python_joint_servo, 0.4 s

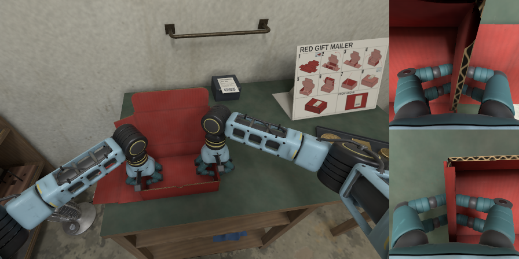R joints 56 30 -72 89 70 -95 -34, 435 -119 15, -19 0 -98, 2 100 0, 2, tips 19 -12 106, 19 7 102, -19 8 101, -19 -10 102. L joints 45 28 -63 93 52 -92 -37, 454 108 -8, 1 -1 -100, 1 100 -1, 0, tips 19 5 106, 19 -7 106, -19 -5 106, -19 8 106. Torso joints 656. Base. Camera 124 -11 595, 66 -9 -74, -14 -99 0
right.servo_j([0.979, 0.528, -1.261, 1.545, 1.230, -1.656, -0.598])
right.gripper.move(0.002)
right.move_thumb(0.019, -0.012, 0.106)
right.move_index(0.019, 0.007, 0.102)
right.move_middle(-0.019, 0.008, 0.101)
right.move_ring(-0.019, -0.010, 0.102)
left.servo_j([0.783, 0.490, -1.101, 1.614, 0.899, -1.613, -0.639])
left.gripper.move(0.000)
left.move_thumb(0.019, 0.005, 0.106)
left.move_index(0.019, -0.007, 0.106)
left.move_middle(-0.019, -0.005, 0.106)
left.move_ring(-0.019, 0.008, 0.106)
torso.move(0.656)
base.move(0.000, 0.000, 0.000)

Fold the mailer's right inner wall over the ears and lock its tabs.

right.servo_j([0.981, 0.522, -1.258, 1.531, 1.233, -1.659, -0.608])
right.gripper.move(0.000)
right.move_thumb(0.019, -0.004, 0.099)
right.move_index(0.019, -0.007, 0.092)
right.move_middle(-0.019, -0.003, 0.094)
right.move_ring(-0.019, 0.005, 0.092)
left.servo_j([0.791, 0.483, -1.102, 1.603, 0.901, -1.618, -0.644])
left.move_thumb(0.019, -0.004, 0.101)
left.move_index(0.019, 0.007, 0.097)
left.move_middle(-0.019, 0.008, 0.096)
left.move_ring(-0.019, -0.005, 0.097)
torso.move(0.653)
base.move(0.000, 0.000, 0.001)
